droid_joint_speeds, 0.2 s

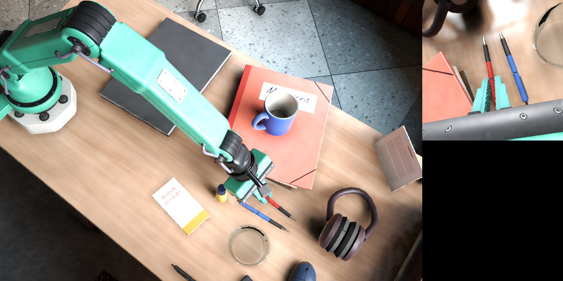R joints -13 45 92 14 -162, 607 136 727, 47 11 -87, -5 -99 -15, 10. Camera 696 -205 1724, -25 35 -90, 80 60 1

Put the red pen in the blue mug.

[-0.01, -0.15, 0.05, 0.12, 0.12, 1.00]
